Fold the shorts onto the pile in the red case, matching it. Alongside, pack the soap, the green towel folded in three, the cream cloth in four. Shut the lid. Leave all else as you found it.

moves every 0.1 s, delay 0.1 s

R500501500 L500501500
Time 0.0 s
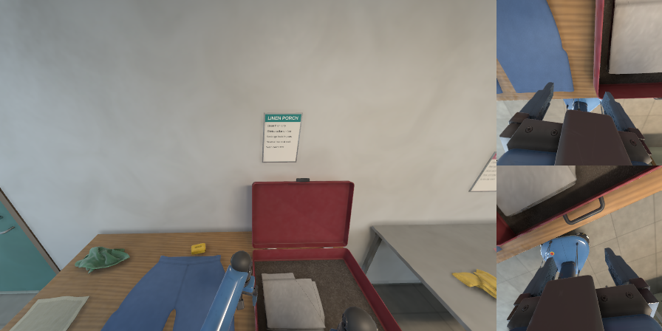C525 R574703306500600500598500480094e557667231 L493703349500600500598500480094e463661277 E512525

E504510
E514535
E527568
E537595
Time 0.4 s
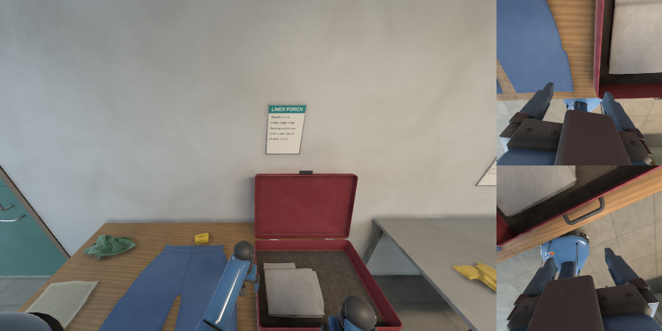C532 R578700303500600500597500476094e557664229 L499700350500600500597500476094e465658279 E515532

E541605
E537595
E526566
hold
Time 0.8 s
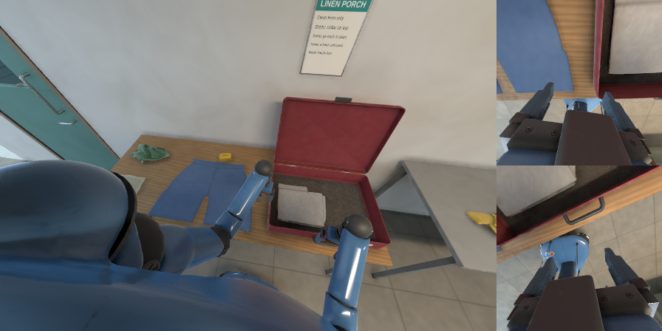C555 R589691293500600500592500461094e557655224 L519691352500600500592500461094e474649288 E524555

hold
hold
hold
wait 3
E512492
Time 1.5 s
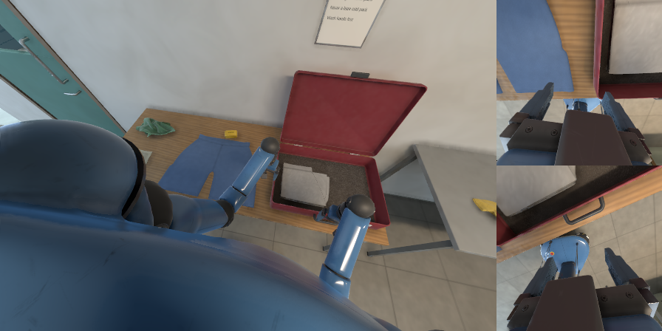C558 R590690292500600500591500459094e557654223 L521690353500600500591500459094e475648290 E525558

E538474
E572452
E600433
E612425
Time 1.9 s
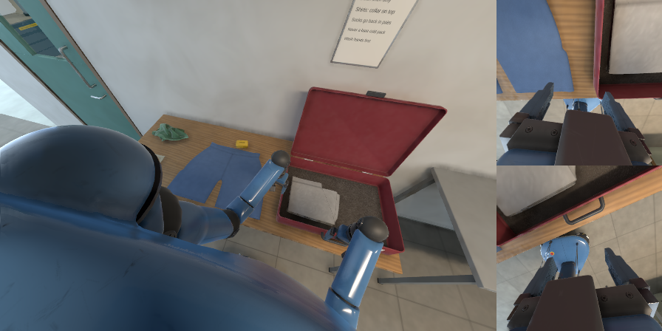C551 R600692273500600500582500442094e554656211 L544692345500600500582500442094e487651292 E536551

E604430
E577448
hold
hold
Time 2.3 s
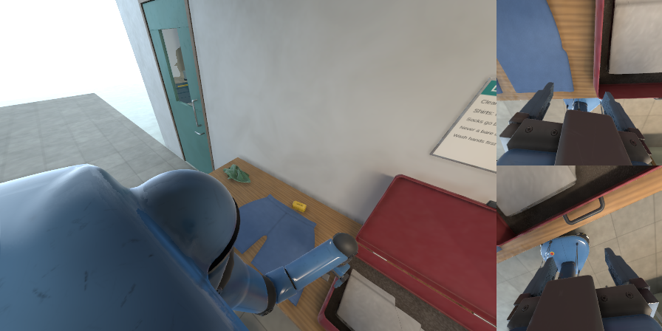C535 R609699226500600500551500414094e542663188 L587699315500600500551500414094e513657289 E560535

hold
hold
hold
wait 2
B501502502
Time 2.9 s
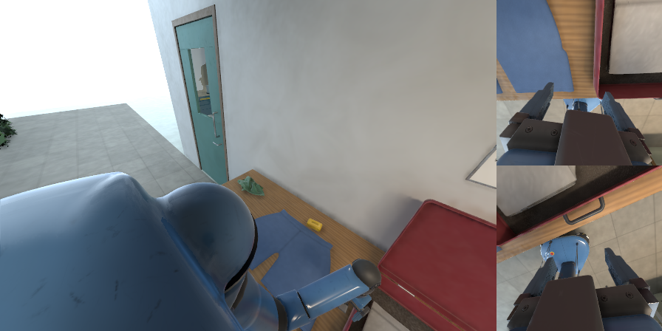C533 R609699221500600500548500412094e541663187 L591699311500600500548500412094e516658289 E562533

B504507508
B508516518
B512525529
B515533538
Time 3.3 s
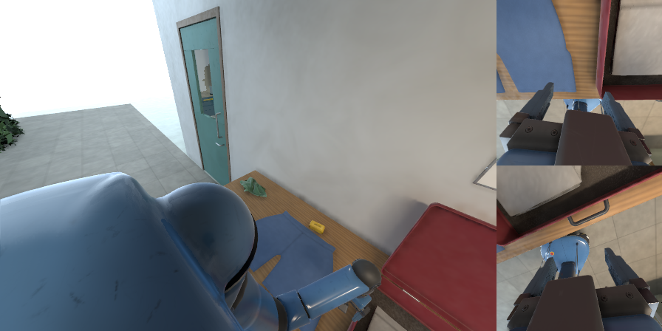C533 R609700223500600501548501412094e541663192 L591699312500600501548501412094e515658293 E562533

B518541546
B521548553
B524553560
B525556565
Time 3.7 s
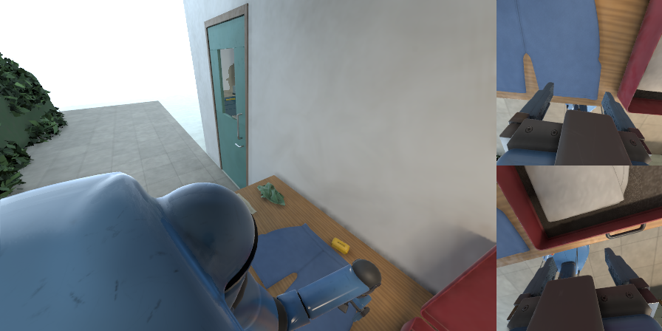C533 R609700222500600500548500412094e541663192 L590699311500600500548500412094e514658293 E562533

B525559568
B526562570
B526563571
B526561570
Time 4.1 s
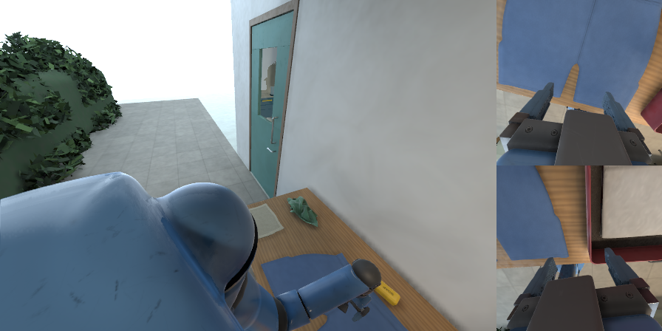C533 R609700222500600500548500412094e541663192 L590699311500600500548500412094e513658293 E562533

B525559567
B524555563
B522550558
B520544551
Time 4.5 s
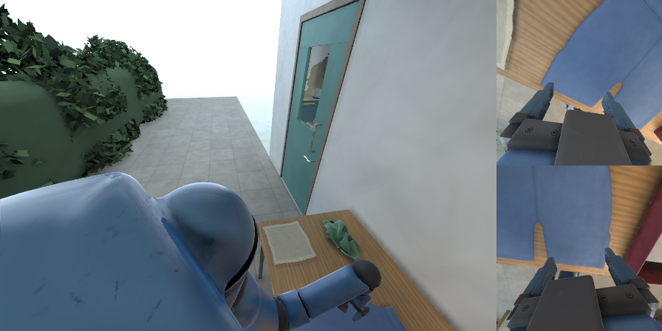C534 R609699221500600500548500412094e541663189 L591699311500600500548500412094e514658291 E562533

L499499497 B517538543
B514530535
B511521526
B507513515
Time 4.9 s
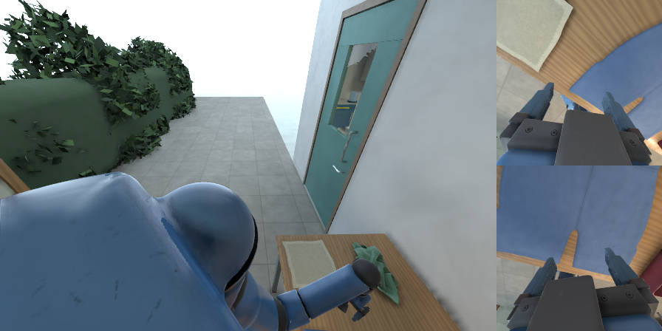C534 R609699221500600499548500412094e541663186 L591699310500600500548500412094e515658288 E562533

B502505506
hold
hold
hold
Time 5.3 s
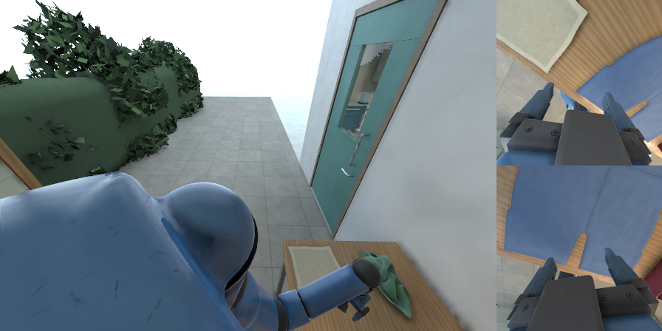C533 R609699221500600500548500412094e541663186 L591699311500600500548500412094e516658288 E562533

hold
hold
B500500500 E498500
E483501
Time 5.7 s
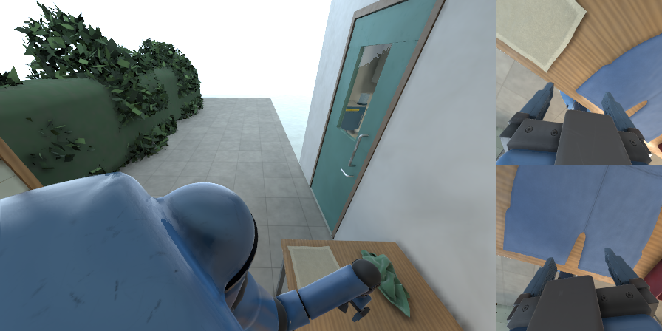C533 R609699221500600500548500412094e541663186 L591699311500600500548500412094e516658288 E562533

E457503
E424505
E393507
E369509
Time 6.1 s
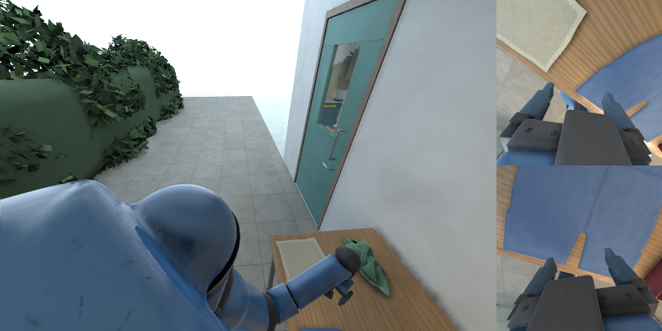C534 R608699244500600500565500424094e548663196 L571699328500600500565500424094e502658291 E550534

E354510
E349510
E355510
E372509
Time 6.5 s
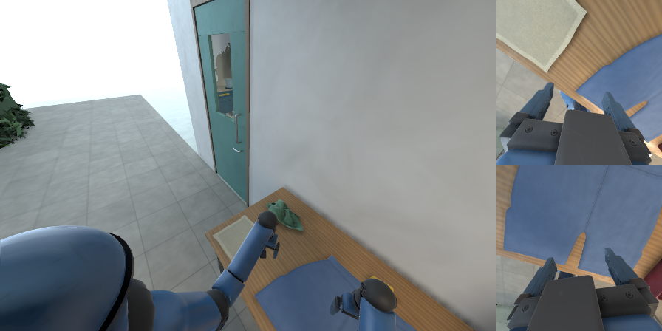C537 R577698304500600500597500477094e557662230 L498698350500600500597500477094e465656279 E514536

E399507
E433504
hold
hold
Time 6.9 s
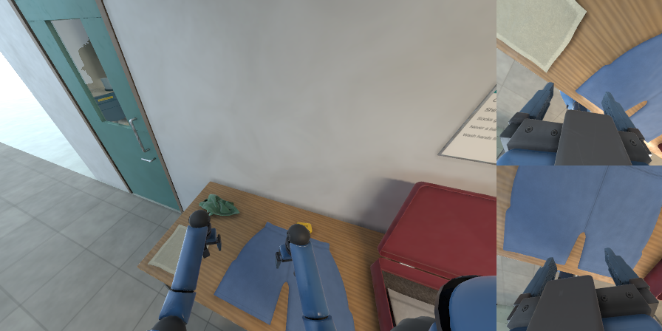C538 R539697329500600500598500519094e551661253 L447697338500600500598500519094e446656260 E490538

hold
hold
hold
hold
hold
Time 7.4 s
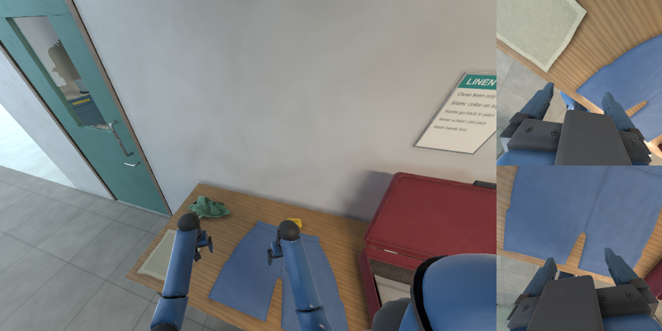C538 R536697330500600500598500522094e550661254 L444697337500600500598500522094e445656259 E488538

R500502500 L500502500
R500507500e500506500 L500507500e500506500
R500513500e500513500 L500513500e500513500
R500519500e500519500 L500518500e500519500
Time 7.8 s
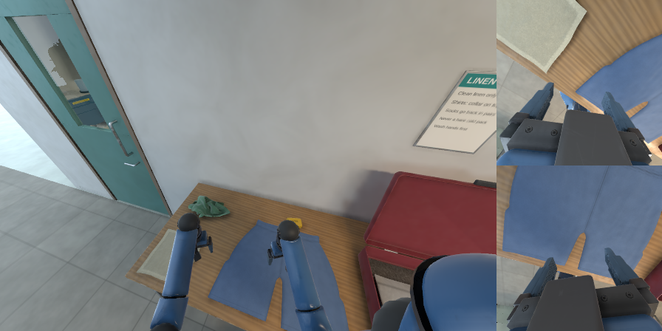C538 R536698330500600500598500522094e550661254 L444698337500600500598500522094e445656259 E488538

R500523500e500521499 L500523500e500521499
R500528500e500521498 L500528500e500522499
R500525500e500521499 L500526500e500521499
R500521500e500521500 L500521500e500521500
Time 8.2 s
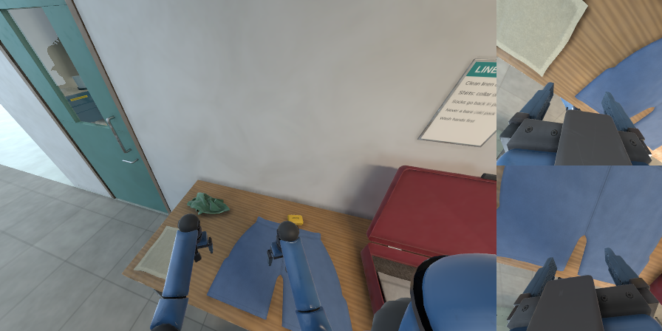C538 R536699330500600500598500522094e550661254 L444699337500600500598500522094e445656258 E488538

R500520500e500521500 L500520500e500521500
R500521500e500521500 L500521500e500521500
R500521500e500521500 L500521500e500521500
R500521500e500521500 L500521500e500521500
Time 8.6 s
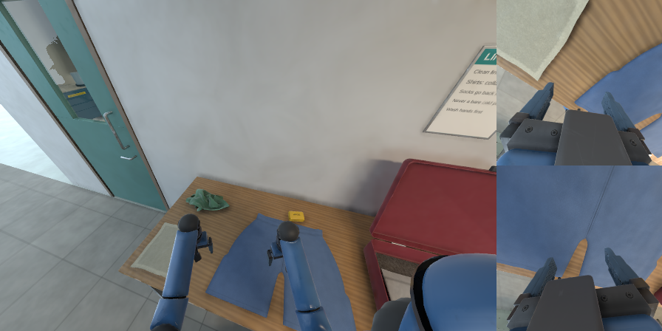C538 R536699330500600500598500522094e550661254 L444699337500600500598500522094e445656258 E488538

R500522500e500521500 L500522500e500521500
R500522499e500521500 L500522500e500521500
R500521499e500521500 L500521500e500521500
R500520500e500521500 L500520500e500521500
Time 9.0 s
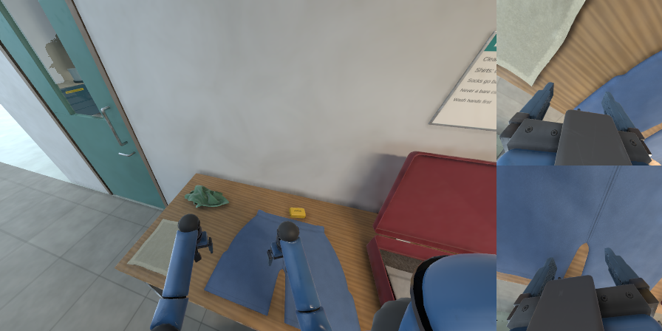C538 R536699330500600500598500522094e550661254 L444699337500600500598500522094e445656258 E488538

R500521500e500521500 L500521500e500521500
R500519500e500521501 L500519500e500521500
R500514500e500519502 L500513499e500519501
L500506500
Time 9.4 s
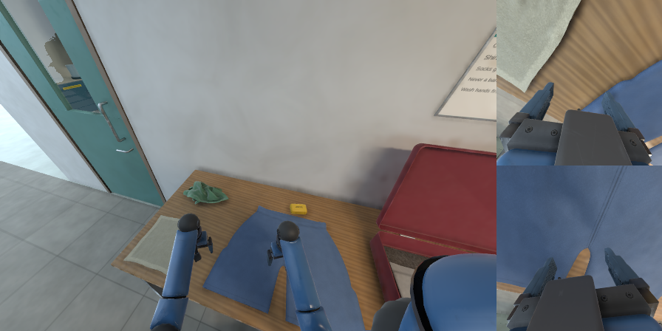C538 R536698330500600500598500522094e550661254 L444697337500600500598500522094e445656258 E488538

hold
hold
hold
hold
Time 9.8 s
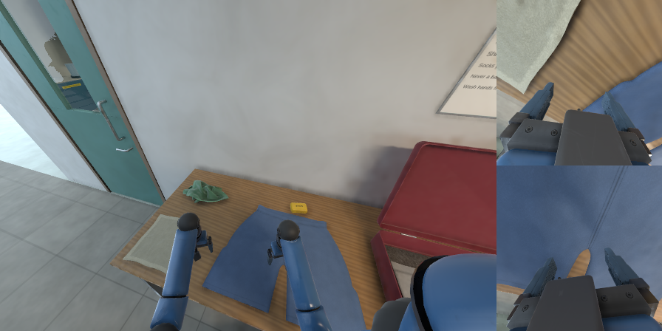C538 R536697330500600500598500522094e550661255 L444697337500600500598500522094e445656259 E488538

R498503512501502500497 L503503495500502500497
R496505526502505500493 L506504490500505500493
R495505533503506500500 L508505488500506500500
R494505534503506500489 L508505488500506500492
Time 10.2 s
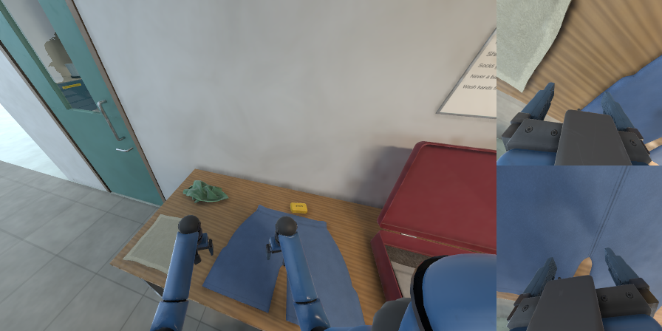C538 R534699339500600502599500516094e549661262 L446698333500600500599500516087e446657255 E488538

R494505536503507500500 L508506486500507500500
R494504539504508500495 L509506485500508500495
R494505543504508500500 L510506484500508500500
R493506545504508499495 L510506483500508500495
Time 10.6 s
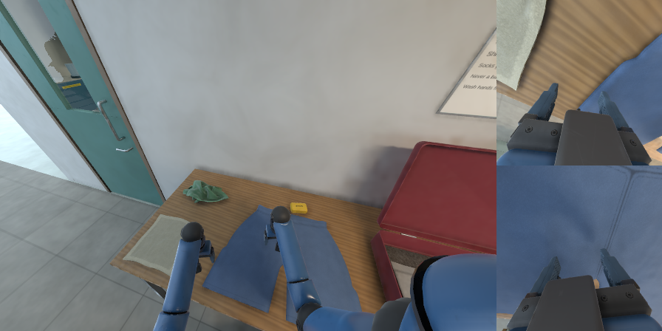C538 R531701356501600507600499505078e546658275 L450700327500600500600500505079e447659249 E488538

R493506547505509499500 L510506483500509500500
R492506548505509500496 L511507482499509500495
R492505547505509500500 L511507482499509500500
R493505546505509500496 L511506483500509500496
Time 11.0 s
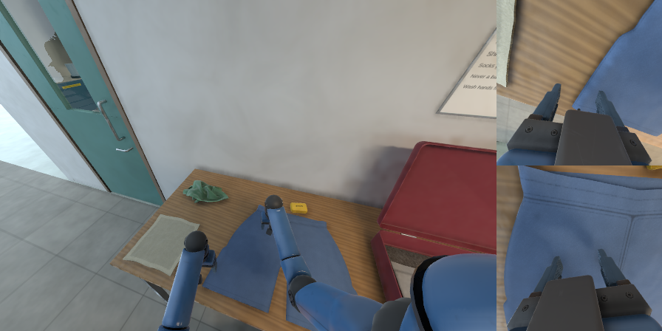C538 R528703377503599513600498491069e542651291 L455703319500600500600500491069e447660241 E488538

R493505543504508500500 L510506484500508499500
R493505541504507500496 L509506485500508499497
R494505537504507500500 L508505486500507500500
R495504534504507500497 L508505487500506500497
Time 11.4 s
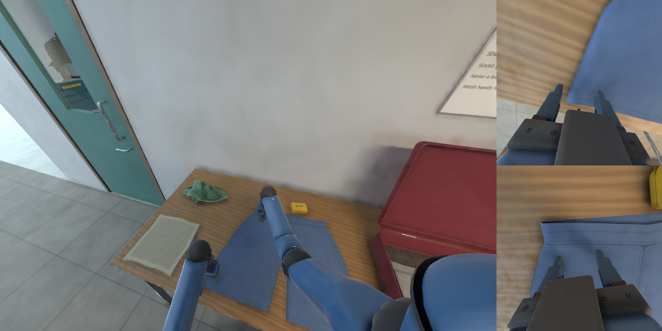C538 R525705395505598518598499479061e539641306 L459705313500600500598500479062e447661235 E488538

R495504532504506500500 L507505488500506500500
R495503529503505500500 L506504489500506500500
R497502517502503500500 L504503493
hold
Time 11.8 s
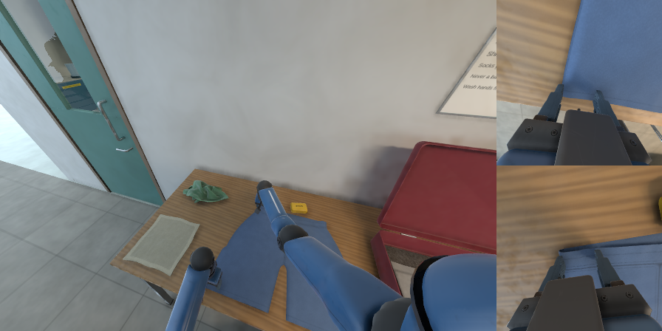C538 R523706406507598521596500472058e536629318 L462706308500600500596500472059e446661231 E488538

hold
L500500500
hold
hold
R500502500
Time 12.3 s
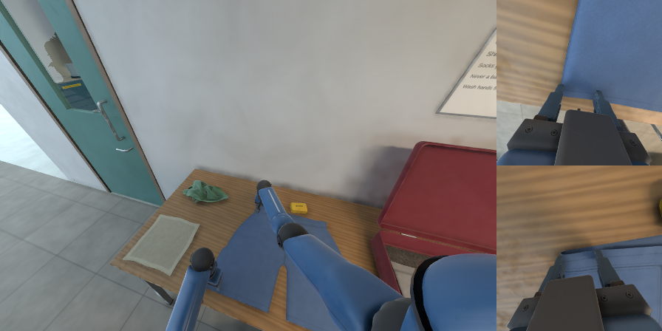C538 R523706406506597522596500472058e536630318 L462706308500600500596500472059e446661231 E488538

L500502500
hold
hold
hold
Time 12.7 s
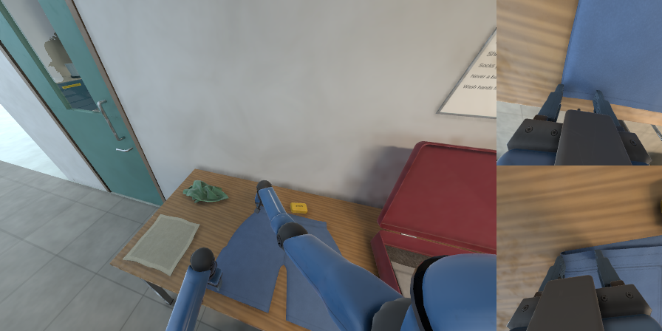C538 R523706406506597522596500472058e536630318 L462707308500600500596500472059e446661231 E488538

R501503499 L501503500
R501507498 L502508500
R501509498 L502509500
R501506500 L501506500
R501504500 L500504500
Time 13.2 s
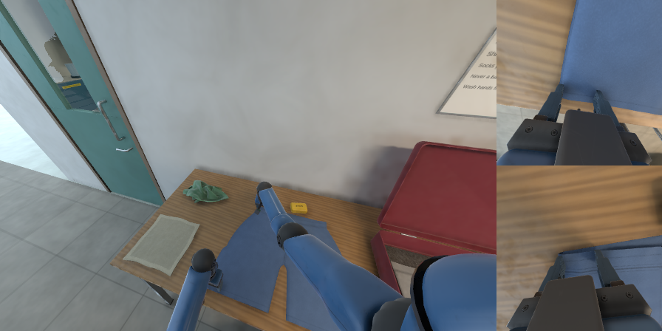C538 R523709406506597522596500472058e536629318 L463709309500600500596500472059e446661231 E488538

L500504500
L500505500
R500503500
L500504500
R500504500
hold
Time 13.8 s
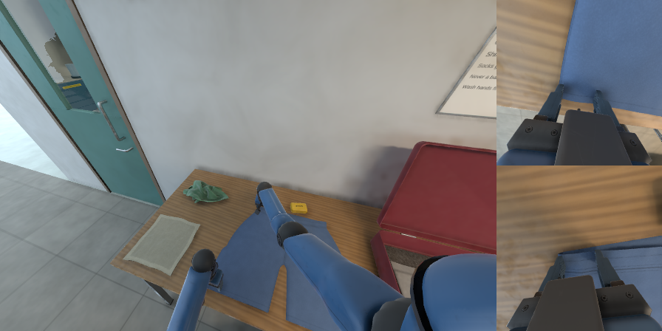C538 R523709406506597522596500472058e536629319 L463709309500600500596500472059e446661232 E488538

hold
R501504500500500500492 L500503500500500500492
hold
L500504500
hold
R500503500
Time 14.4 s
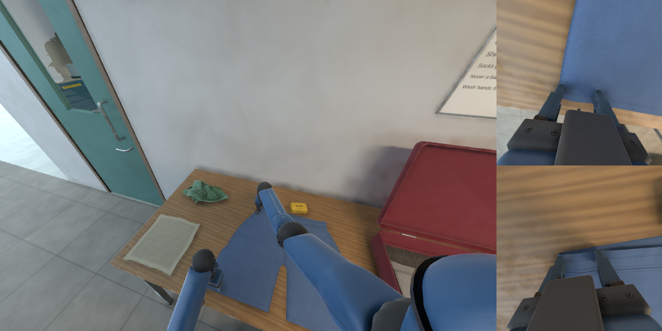C538 R523709406506597522596500472050e536629319 L463709309500600500596500472051e446661231 E488538

R500503500500500500503
R500504500500500500497 L500504500499500500496
R502504500 L501504500
R503504499499500500490 L502504499500500501494
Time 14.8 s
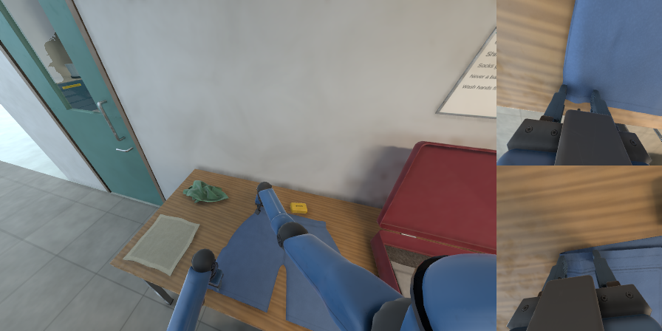C538 R523709406506597522596500472050e536629319 L463709309501600500596499472047e446661232 E488538

R503504499499500500490 L503504499
R503504499500500500496 L503504499500500500496
R504504499 L503504499
R504504499500500500495 L503504498500500500494
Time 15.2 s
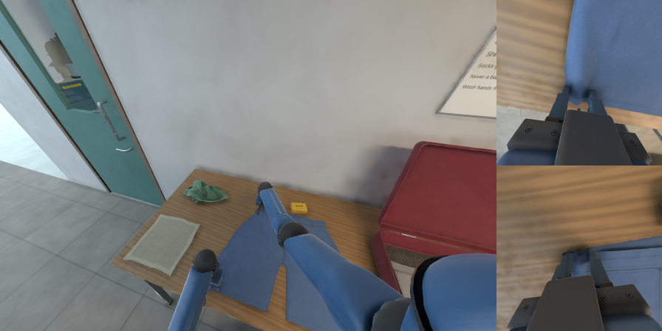C538 R524709406506597522596500472036e537630318 L464709309500600500596500472037e446661232 E488538

R504504499 L503504498
R504504499500500500494 L503504498499500500496
R505504499 L503504498
R505504499500500500496 L503504499500500500494
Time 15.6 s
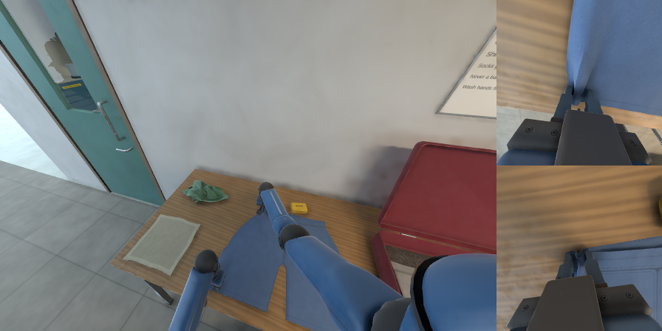C538 R525709406506597522596501472026e537631317 L465709308500600500596500472027e446661231 E488538

R505505499 L503504499
R504505499500500499494 L503504498500500501495
R505504499 L503505498
R505505499500500500495 L503505498499500500494
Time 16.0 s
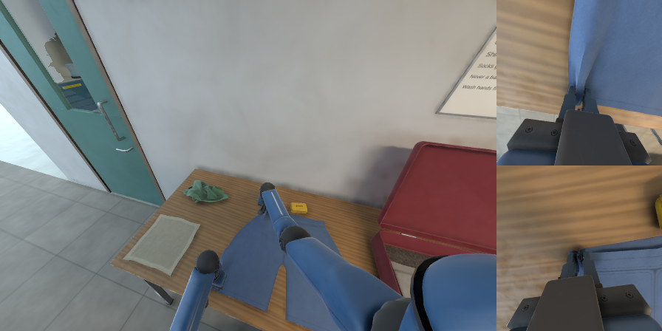C538 R527709405506597522596500472016e538632317 L467709308500600501596500472017e446661231 E488538

R505505499 L503504498
R504505499499500499495 L503504498499500500495
R504504499 L503504498
R505505498 L503504498500500500494
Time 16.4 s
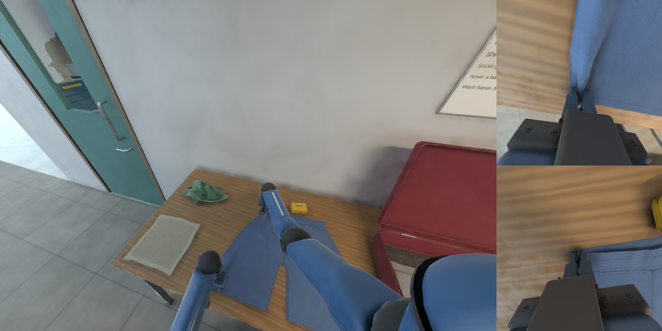C538 R528708405506597522596500472007e539633317 L468709308500600500596500472012e447661232 E488538

R505505498500500500500 L504505498500500500494
R504505498 L503504498499500500495
R503505499 L502504499499500500495
L501505500500500500495
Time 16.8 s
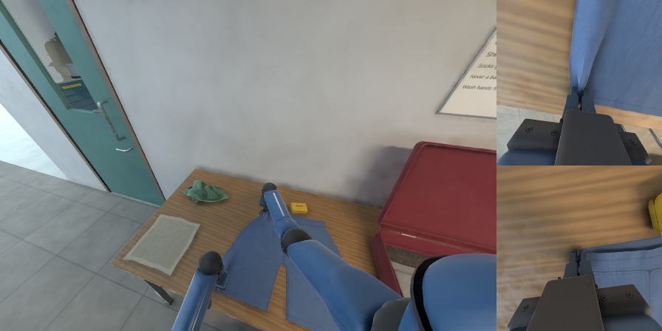C538 R529708405506597522596501472007e539634315 L469709307500600500596500472010e447661231 E488538

hold
L500504499
hold
hold
